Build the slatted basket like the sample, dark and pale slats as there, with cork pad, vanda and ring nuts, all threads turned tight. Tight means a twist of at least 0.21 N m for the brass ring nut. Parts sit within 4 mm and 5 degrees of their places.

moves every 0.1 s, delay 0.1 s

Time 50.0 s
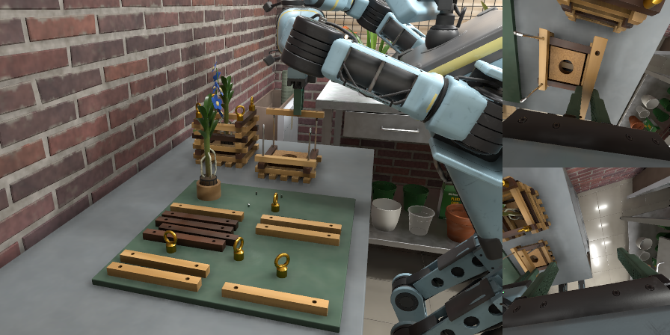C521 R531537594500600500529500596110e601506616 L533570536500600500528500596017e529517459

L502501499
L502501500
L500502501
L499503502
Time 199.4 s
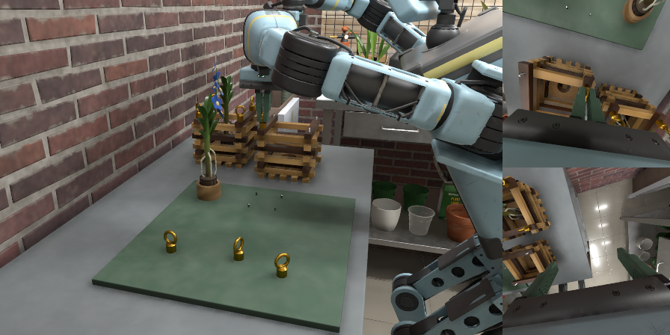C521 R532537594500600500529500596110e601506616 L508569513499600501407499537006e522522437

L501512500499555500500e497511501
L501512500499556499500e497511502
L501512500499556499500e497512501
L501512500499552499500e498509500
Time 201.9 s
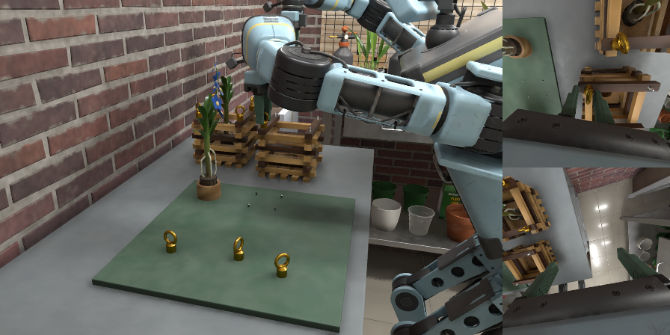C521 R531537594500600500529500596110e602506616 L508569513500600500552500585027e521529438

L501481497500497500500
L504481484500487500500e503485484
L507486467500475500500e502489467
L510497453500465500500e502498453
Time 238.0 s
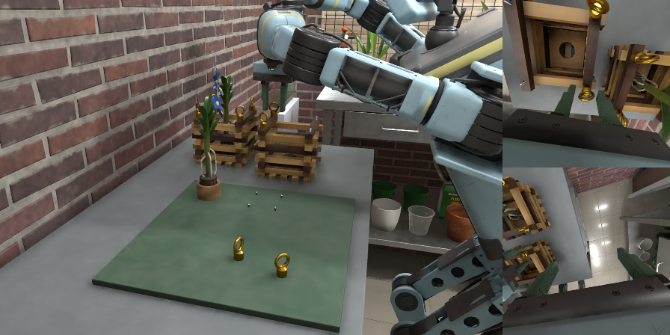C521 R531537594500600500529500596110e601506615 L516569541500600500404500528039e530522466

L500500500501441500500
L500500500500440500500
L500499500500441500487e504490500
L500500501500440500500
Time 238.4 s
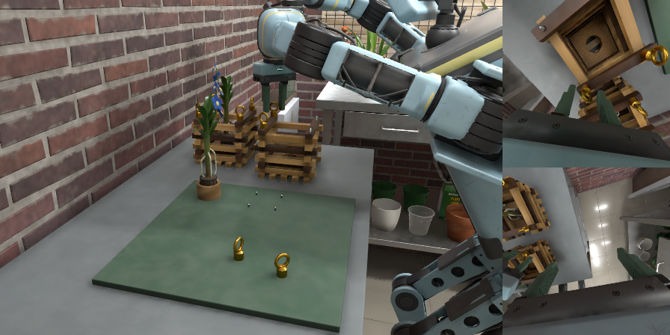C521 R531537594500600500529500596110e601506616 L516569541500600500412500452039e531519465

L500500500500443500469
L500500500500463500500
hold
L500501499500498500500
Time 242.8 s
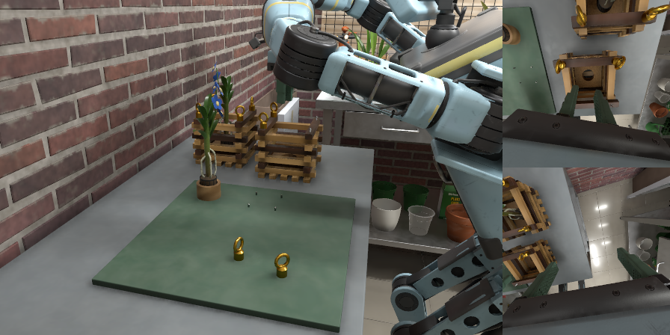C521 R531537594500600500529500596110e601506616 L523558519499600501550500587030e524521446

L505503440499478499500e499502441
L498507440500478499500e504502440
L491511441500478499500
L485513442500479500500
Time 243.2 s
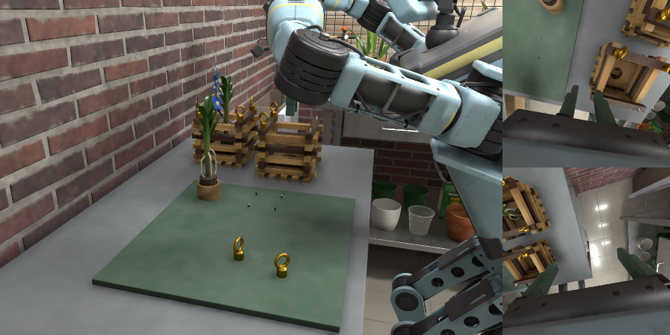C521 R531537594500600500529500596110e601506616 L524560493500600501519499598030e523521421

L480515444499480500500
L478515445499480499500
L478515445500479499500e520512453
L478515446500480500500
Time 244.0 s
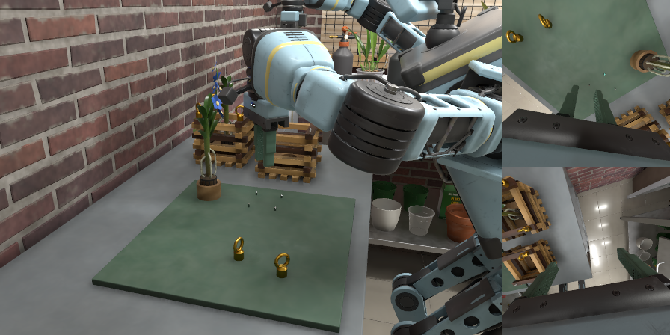C521 R531537594500600500529500596110e602506616 L506573445500600500459500591030e539534379

L478516446499480500500
L478515446499480501500e522507480
L478515446500480501500e520505483
L479515447500480500500
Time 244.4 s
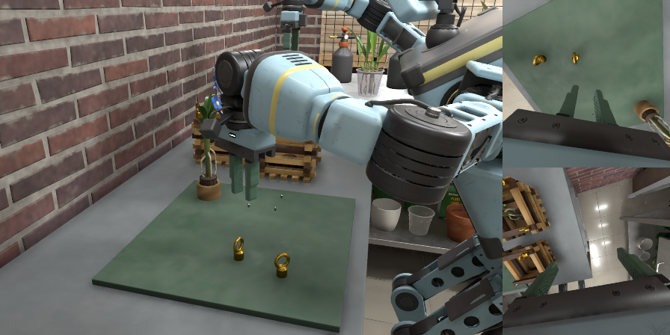C521 R531537594500600500529500596110e602506616 L496580421500600500433500574030e549539368

L480517450500481500500
L482519457500484500500
L489521473499490500500
L495520489
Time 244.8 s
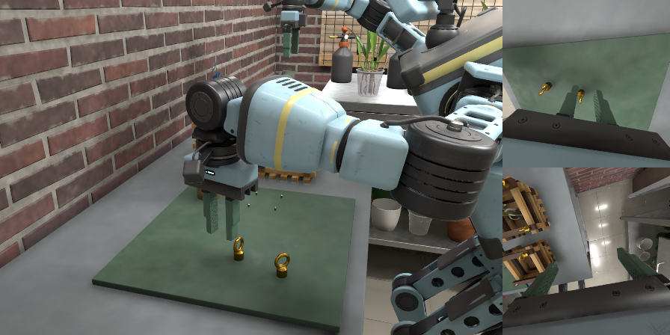C521 R531537594500600500529500596110e601506616 L488588400501600501416500554030e555542364

L499512498500499501500
hold
hold
hold
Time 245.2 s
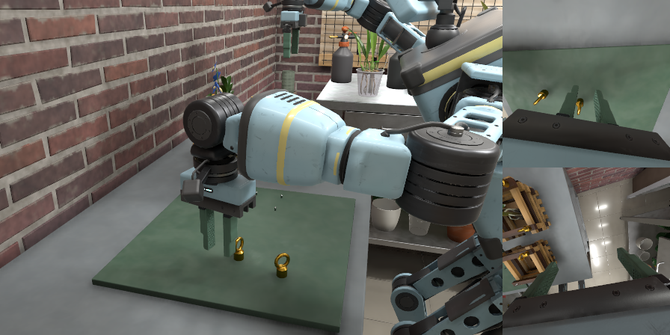C521 R531537594500600500529500596110e601506616 L487592399500600500415500552030e555543363

hold
L505502508
L510505515
L514507519499501500500
L515508521
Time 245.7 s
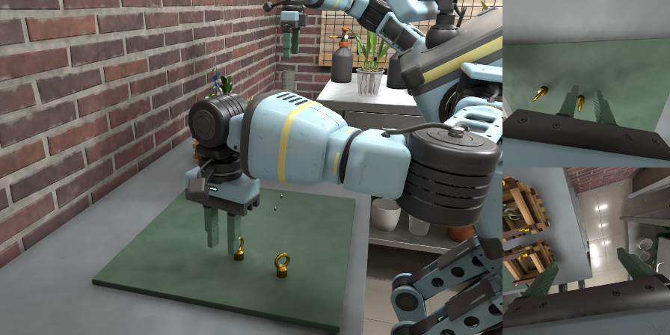C521 R531537594500600500529500596110e601506616 L489593402500600500415500552030e556543363

L512510516
L507512510
L503509505
hold
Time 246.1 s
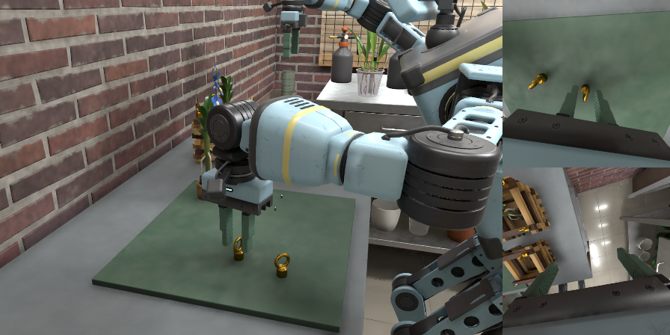C521 R531537594500600500529500596110e601506616 L494597409500600499415500553030e556544363

hold
L500499500501501500470
hold
L500500499500500500500
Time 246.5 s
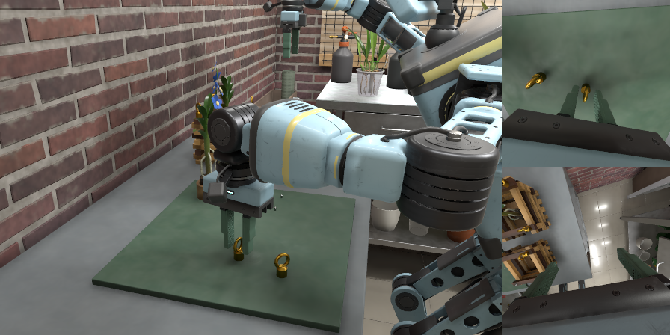C521 R531537594500600500529500596110e601506616 L495598410500600500416500554021e556545363

hold
hold
hold
L500490500
L502479503500498500500
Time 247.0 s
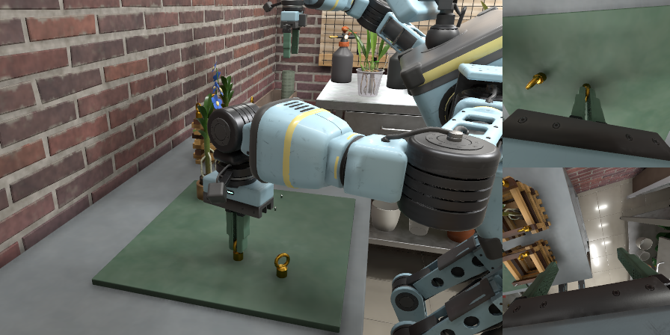C521 R531537594500600500529500596110e601506616 L495598410500600500416500554005e556545363

L509471517500492500500
Re501500500 L517470531500486500500e492489506
L522472542500481500500
L526476548500478499500
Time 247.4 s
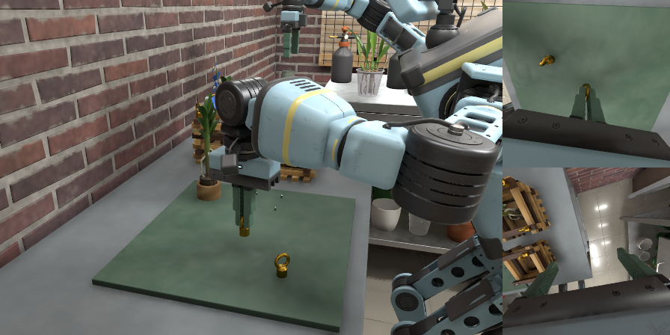C521 R531537594500600500529500596110e602506616 L498587416499600500410499543005e554542364

L527479550500477499500
L526479550500477500500
L526478550500477500500e477481525
L527478550500476500500
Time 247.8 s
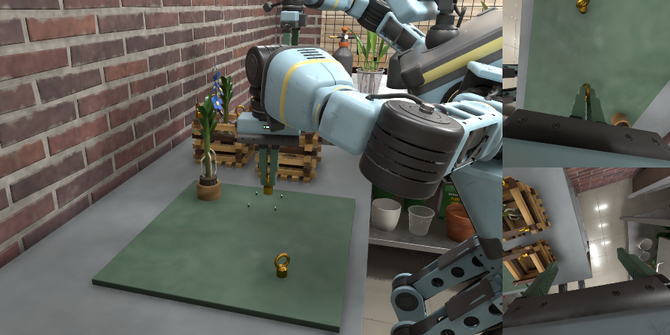C521 R531537594500600500529500596110e602506615 L510577438499600500401499511005e546537371

L527479550501476500500
L527480550501476500500
L527482550501476499500e480475540
L528484552501476499500
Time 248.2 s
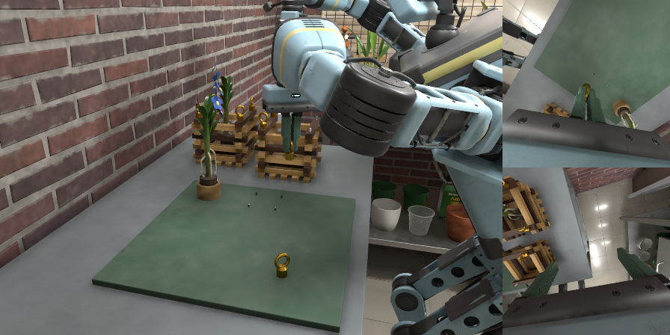C521 R531537594500600500529500596110e602506615 L522568460499600500403499476005e536528385

L528488553500476500500
L528492553500476500500
L527496551501476500500e492477550
L525499546501478500500
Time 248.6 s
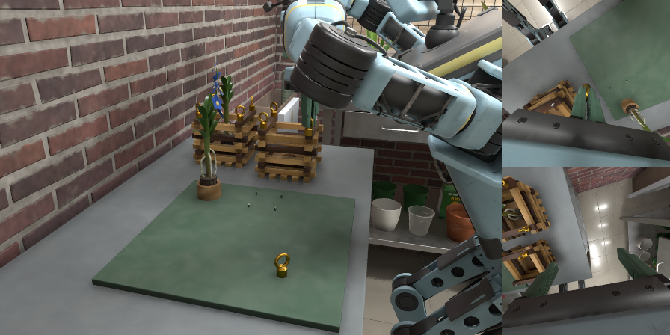C521 R531537594500600500529500596110e602506615 L534562482500600499418499443005e528517407

L519501536501484500500
L512502524501489500500
L505501511500494500500
L502500503
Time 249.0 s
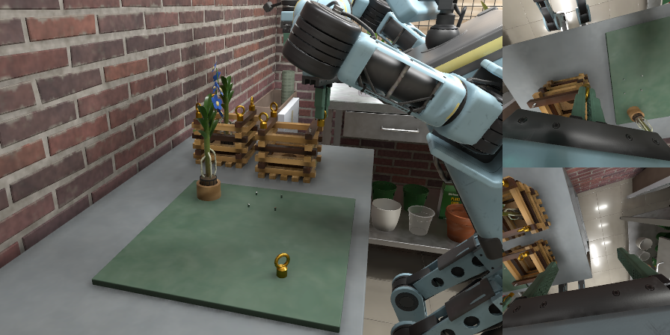C521 R531537594500600500529500596110e602506615 L543562498500600500435500424005e527511423

hold
hold
hold
L493502505
L487504511
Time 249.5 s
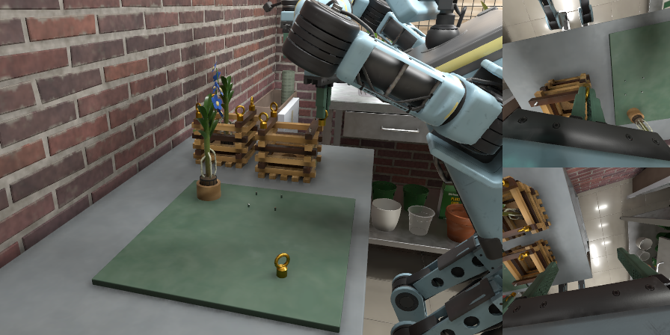C521 R531537594500600500529500596110e602506615 L543562499500600500436500423005e527511424

L486506513
L488506511
L493506507
L498505502
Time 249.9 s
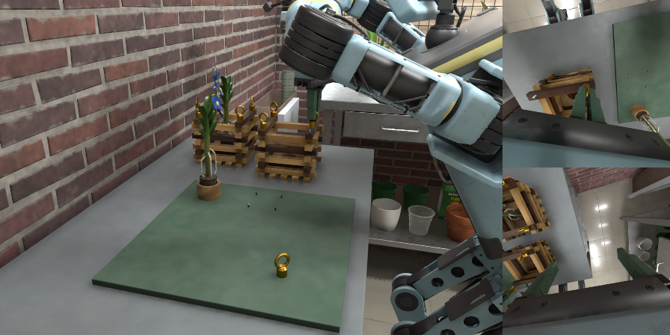C521 R531537594500600500529500596110e602506616 L538565504500600499436500423005e526513428

L501504499
hold
L502503499
L502504500
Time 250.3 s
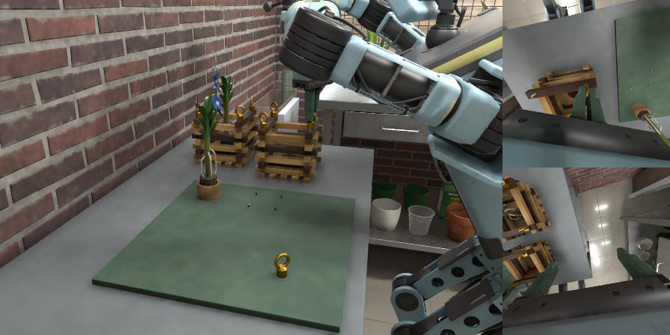C521 R531537594500600500529500596110e602506616 L537566505499600500436500423005e526513428

L501504501
L500504502
L499504501
L498505501
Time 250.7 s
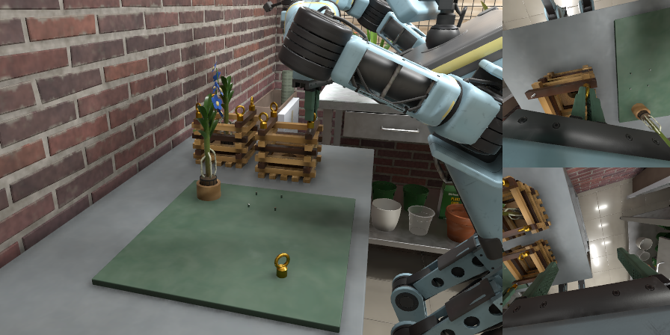C521 R531537594500600500529500596110e602506615 L537566505500600499436499423005e526513429

L498505499501500500500
hold
L499505498
L500505498
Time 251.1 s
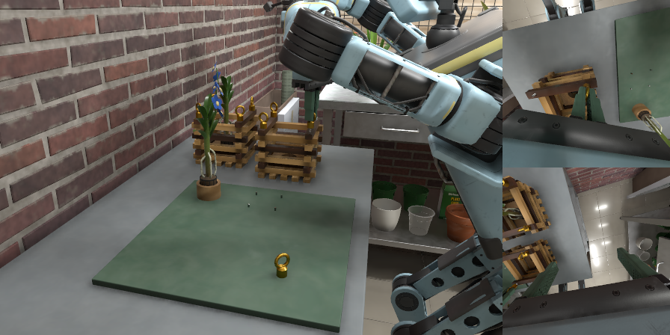C521 R532537594500600500529500596110e602506616 L537566505500600500436500424005e525514429

L501506498
hold
L502506499
L502507500
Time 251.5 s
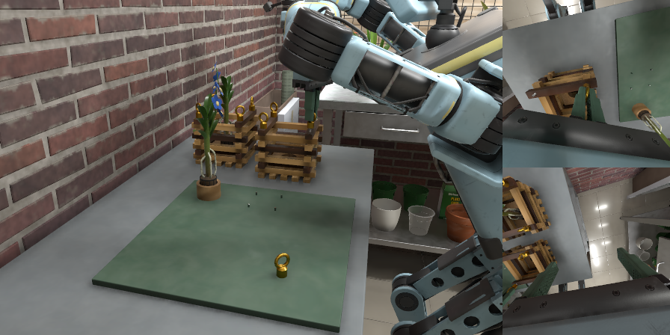C521 R531537594500600500529500596110e602506616 L537566505499600501436500423005e526514428

L501508500
L500509500
L499510499
L500511499
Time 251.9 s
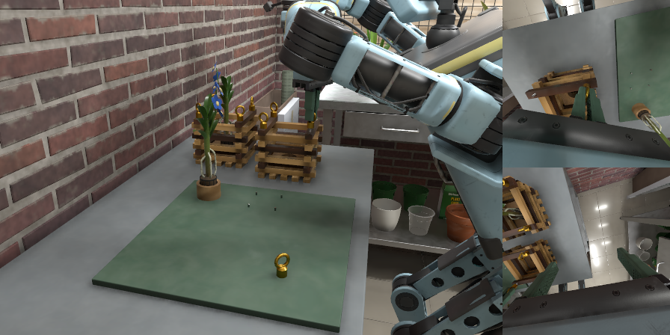C521 R532537594500600500529500596110e602506615 L537566505499600500436500423005e526513429

L500512499
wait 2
L500511499
L500510499
L500506499
L500503499
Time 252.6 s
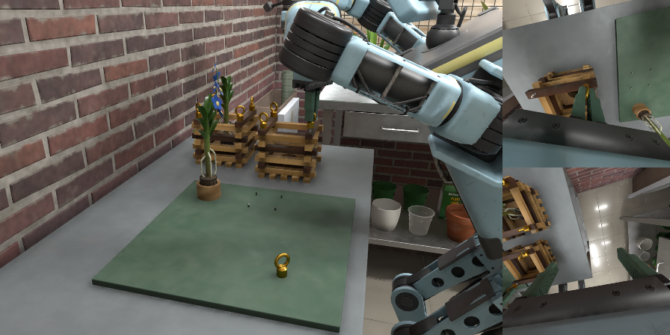C521 R532537594500600500529500596110e602506616 L537566505499600501436500423006e525514428

L501502498
L502502498
L503502499
L502502501
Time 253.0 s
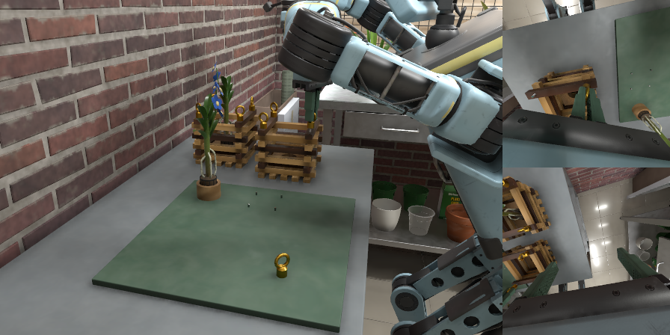C521 R531537594500600500529500596110e602506616 L537566505499600500436500423005e525514428

L501502502
L499502502
L498502501
L497502501
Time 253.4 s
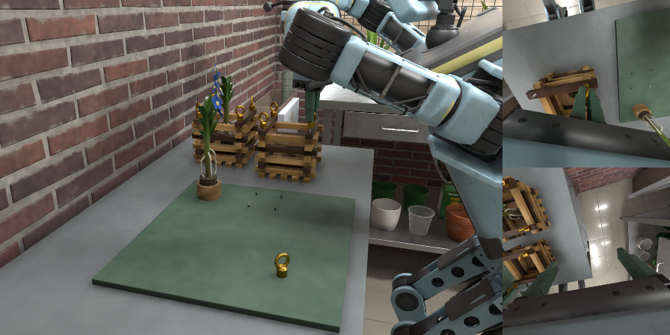C521 R531537594500600500529500596110e602506615 L538566505500600500436500424005e525514429

L497502499
L498502498
L498502497
L499503496
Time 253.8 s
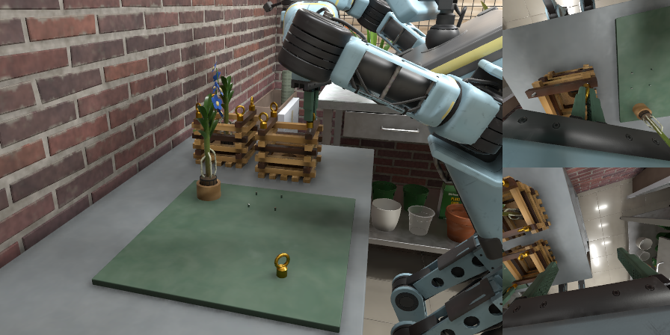C521 R531537594500600500529500596110e602506616 L537566505500600500436500423005e525514429

L501503496
L502503497
L503503498
L503503500
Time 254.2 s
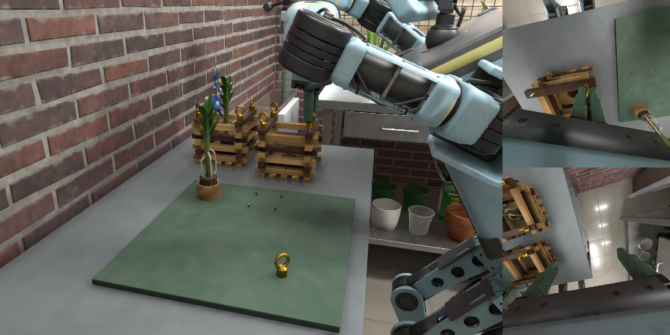C521 R531537594500600500529500596110e602506616 L537566504499600501436500423005e525514428

L501502502
L500501503
L499501501
L498501500
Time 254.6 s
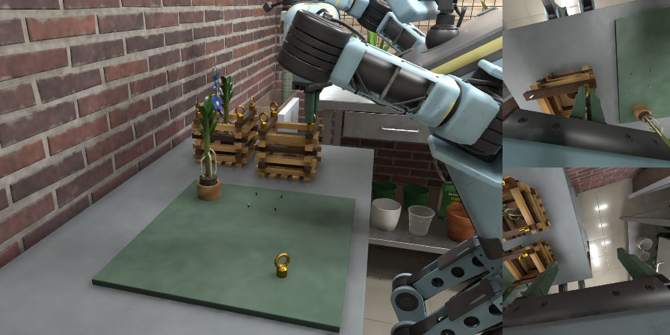C521 R531537594500600500529500596110e602506615 L537567505500600499436499424005e525514429

L499501499
L500502500e501498500
L500503500e501498500
L500503500
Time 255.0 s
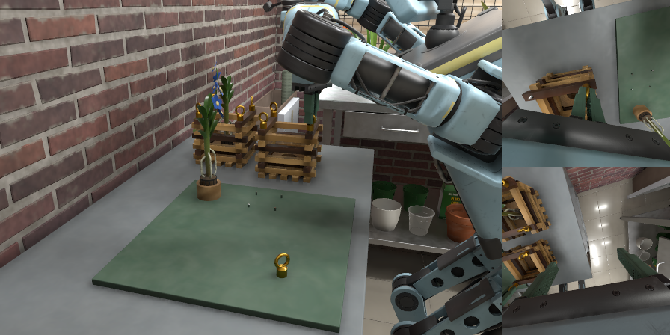C521 R531537594500600500529500596110e602506616 L537568505500600500436500423006e525514428

L500503500
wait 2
L500503500500525500500
L501502500500550500500
L501502500499559500500e495513502
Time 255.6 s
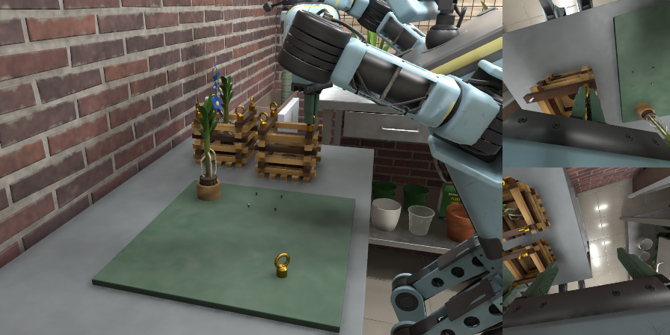C521 R531537594500600500529500596110e602506615 L537568505500600500426500433005e525515428

L501502500499560500500
L501502500499560500500
L501502500499561500500e496512503
L501502500499561500500
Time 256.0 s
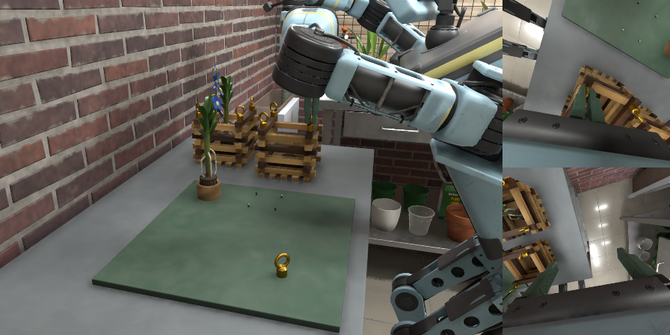C521 R531537594500600500529500596110e602506615 L537568505500600501400499504005e523521429

L501502500499560500500
L501502499499561500500
L501502499499561500500e497512502
L501502499499560500500
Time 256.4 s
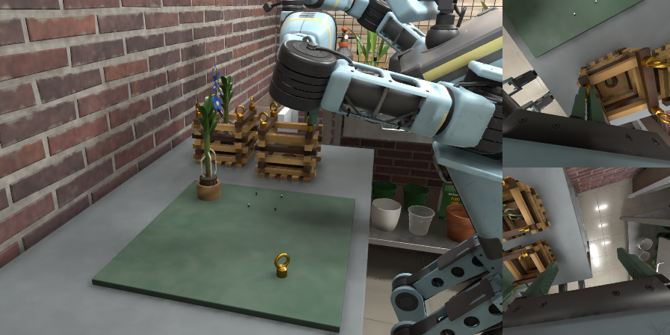C521 R531537594500600500529500596110e602506615 L537568505500600501451499587005e521527430

L501502499499560500500
L501502499499560500500e498509502
L501501499499556500534
L501501499500536500500
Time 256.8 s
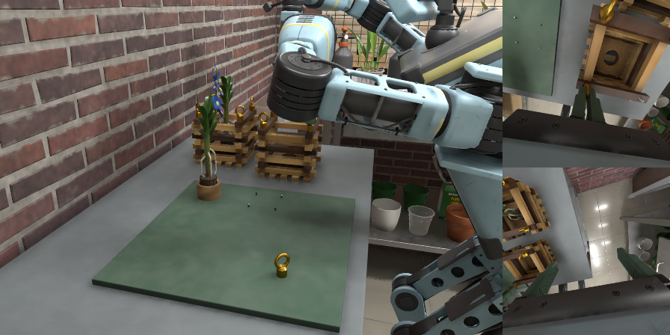C521 R531537594500600500529500596110e602506615 L537568505500600500537500593005e520531431

L500501500500514500500
hold
L500500500500496500500e501495498
L500499500500475500500e506472493
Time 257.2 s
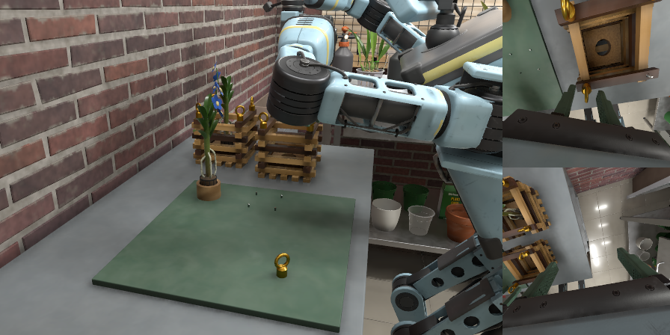C521 R531537594500600500529500596110e602506616 L538568504500600500565500576039e520533432

L500499500500452500500e508465491
L500498500500442500500
L500500500500441500500e505484498
L499500500500441500500
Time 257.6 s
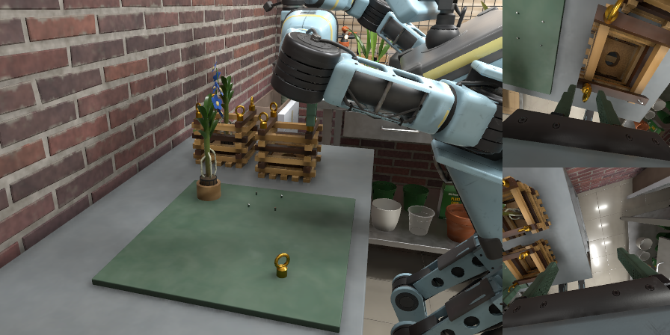C521 R531537594500600500529500596110e602506615 L538568504500600500522500598039e522522429

L500499500501441500500
L500500500501444500500
L500500500500447500500
L500499500500446500500
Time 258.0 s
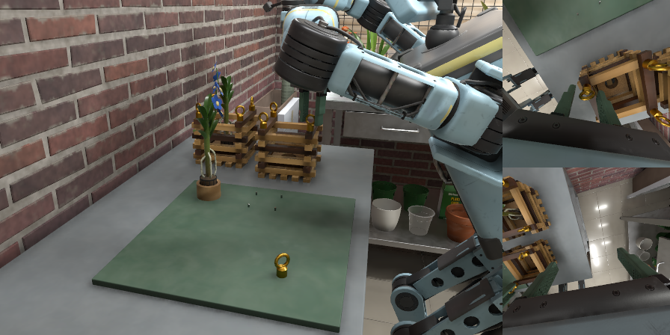C521 R531537594500600500529500596110e602506615 L537568504500600500430500572039e524517428

L500500501500443500500
L500500500500441500500
L500500500500440500487e507484499
L500499500500441500500
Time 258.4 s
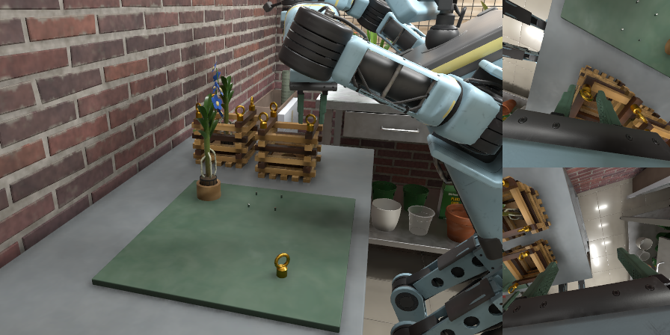C521 R531537594500600500529500596110e602506615 L537568505500600500400500495039e526513428

L500499500500442500461
L500500500500458500500e507487500
L500500500500482500500
hold
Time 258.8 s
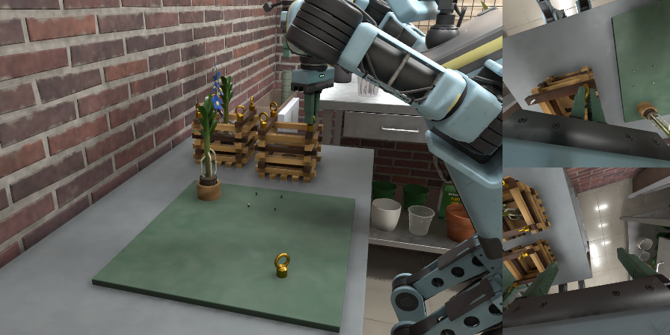C521 R531537594500600500529500596110e602506616 L537567504500600500430500429007e529506428

L500500500500501500500
L500500500500518500500
L500501500500542500500
L500501500500556500500
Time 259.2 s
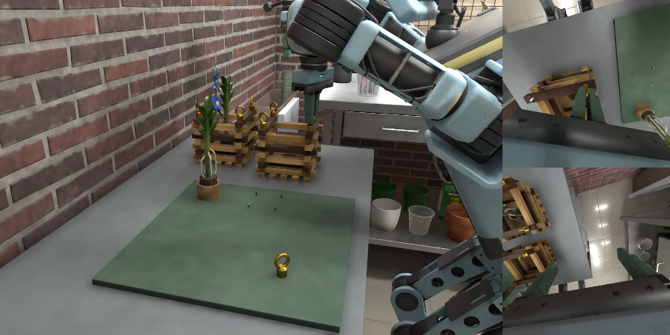C521 R531537594500600500529500596110e602506615 L537567504500600500428500431005e529506428

L500501500500559500500e493515501
L500501500500559500500
L500501500500560500500
L501501500500560500500e494515502
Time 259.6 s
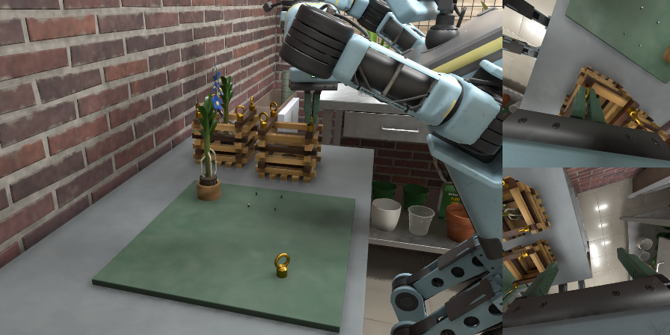C521 R531537594500600500529500596110e602506615 L537567504500600500400500509005e526513428

L501501500500560500500
L501501500500560500500e496511501
L500501500500559500500
L501501500499559500500
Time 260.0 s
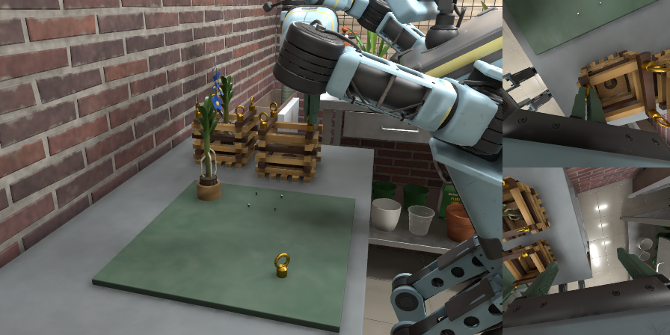C521 R531537594500600500529500596110e602506615 L537567505500600500437500577005e523519429

L501501500499560500500
L500501500500560500500e497511503
L500501500500559500500
L500500500500541500500
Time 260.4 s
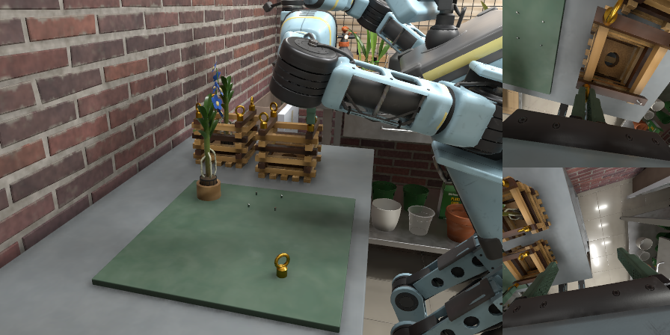C521 R531537594500600500529500596110e602506615 L537567505500600500532500595005e522525430

L500500500500517500500
hold
hold
L500500500500500500534
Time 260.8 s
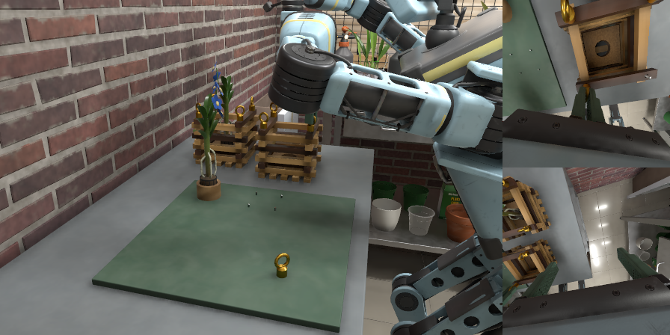C521 R531537594500600500529500596110e602506615 L537567505500600500564500576005e521527430

hold
hold
hold
L500500500500499500500
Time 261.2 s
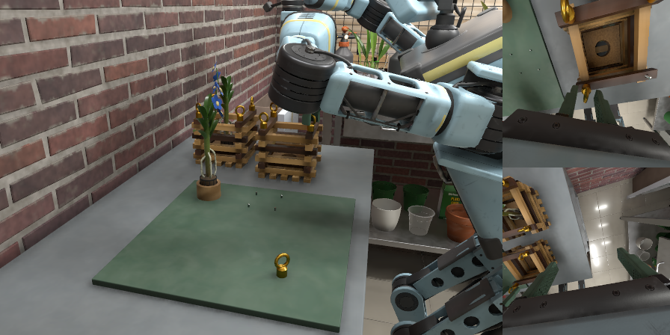C521 R531537594500600500529500596110e602506615 L537567505500600500565500576038e521527430

L500500500500482500500
L500500500500458500500e503489499
L500500500500445500500
L500500499500441500500
